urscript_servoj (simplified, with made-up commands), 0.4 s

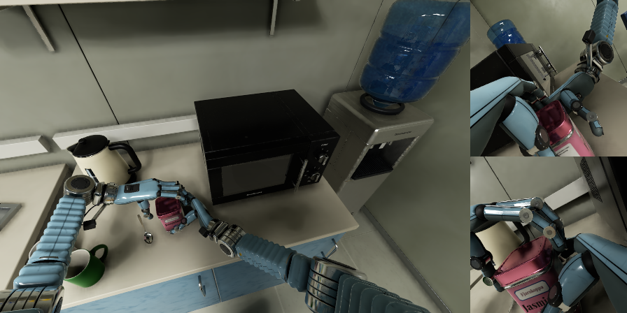R joints 30 5 -66 53 -142 -13 -112, 452 225 52, -24 90 -37, 97 25 0, 105, tips 16 28 126, 25 150 127, 6 150 127, -11 151 122, -28 152 105. L joints 15 30 10 68 87 -87 -83, 447 236 100, -3 -23 -97, -36 91 -21, 106, tips 16 -28 127, 25 -150 127, 6 -150 127, -11 -151 122, -27 -152 107. Torso joints 510. Camera 103 2 691, 71 1 -71, 2 -100 0
right: servoj([0.5298, 0.0918, -1.1437, 0.9235, -2.4817, -0.2304, -1.9580])
right: rq_move(7)
right: set_thumb([0.016, 0.028, 0.126])
right: set_index([0.025, 0.150, 0.127])
right: set_middle([0.006, 0.150, 0.127])
right: set_ring([-0.011, 0.151, 0.122])
right: set_little([-0.028, 0.152, 0.105])
left: servoj([0.2656, 0.5219, 0.1689, 1.1938, 1.5172, -1.5172, -1.4497])
left: rq_move(4)
left: set_thumb([0.016, -0.028, 0.127])
left: set_index([0.025, -0.150, 0.127])
left: set_middle([0.006, -0.150, 0.127])
left: set_ring([-0.011, -0.151, 0.122])
left: set_little([-0.027, -0.152, 0.107])
set_torso([0.510])

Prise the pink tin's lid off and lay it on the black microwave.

right: servoj([0.5283, 0.0921, -1.1408, 0.9272, -2.4822, -0.2256, -1.9605])
right: rq_move(31)
right: set_thumb([0.016, 0.032, 0.128])
right: set_index([0.025, 0.145, 0.127])
right: set_middle([0.006, 0.145, 0.127])
right: set_ring([-0.011, 0.146, 0.122])
right: set_little([-0.028, 0.146, 0.106])
left: servoj([0.2639, 0.5221, 0.1693, 1.1967, 1.5168, -1.5166, -1.4480])
left: rq_move(24)
left: set_thumb([0.016, -0.031, 0.129])
left: set_index([0.025, -0.145, 0.127])
left: set_middle([0.006, -0.144, 0.127])
left: set_ring([-0.011, -0.146, 0.122])
left: set_little([-0.028, -0.148, 0.107])
